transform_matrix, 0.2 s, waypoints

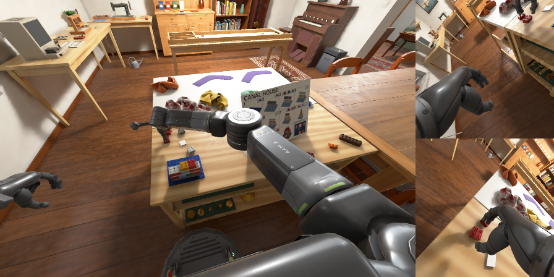R 621 82 52, 0 -1 -100, 100 10 0, 54, tips 14 12 124, 23 81 125, 7 81 125, -10 40 66, -22 39 59. L 361 431 131, 0 0 -100, -100 9 0, 42, tips 15 -18 124, 24 -75 125, 7 -75 126, -10 -41 66, -21 -39 60. Base. Head -13 46. Camera 95 -15 587, 64 -16 -75, -23 -97 1
right matrix: -0.099 0.995 0.001 0.621 0.995 0.099 -0.006 0.082 -0.006 0.000 -1.000 0.052; gripper: 0.054; thumb: 0.014 0.012 0.124; index: 0.023 0.081 0.125; middle: 0.007 0.081 0.125; ring: -0.010 0.040 0.066; little: -0.022 0.039 0.059
left matrix: -0.094 -0.996 -0.001 0.361 -0.996 0.094 -0.003 0.431 0.004 0.001 -1.000 0.131; gripper: 0.042; thumb: 0.015 -0.018 0.124; index: 0.024 -0.075 0.125; middle: 0.007 -0.075 0.126; ring: -0.010 -0.041 0.066; little: -0.021 -0.039 0.060
base: 0.000 0.000 0.000
head: -0.234 0.803

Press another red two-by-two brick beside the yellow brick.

right matrix: -0.099 0.995 0.000 0.620 0.995 0.099 -0.006 0.082 -0.006 -0.001 -1.000 0.042; gripper: 0.045; thumb: 0.015 0.017 0.124; index: 0.023 0.076 0.125; middle: 0.007 0.076 0.125; little: -0.021 0.039 0.059
left matrix: -0.094 -0.996 0.005 0.361 -0.996 0.094 0.001 0.431 -0.002 -0.005 -1.000 0.131; thumb: 0.015 -0.017 0.124; little: -0.021 -0.039 0.059
base: 0.000 -0.001 -0.001
